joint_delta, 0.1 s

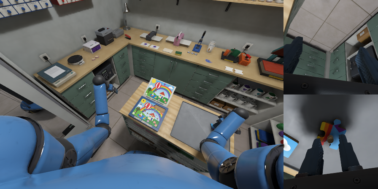R joints 48 23 77 0 -101 -68, 416 -582 51, 0 0 -100, -36 93 0, 30. L joints 14 20 102 5 -102 -14, 590 324 168, 35 -1 -94, 3 100 0, 94. Torso joints 765. Base. Camera 104 7 822, 59 6 -81, 9 -100 0

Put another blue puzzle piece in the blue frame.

R500500495500505501500 B500500500
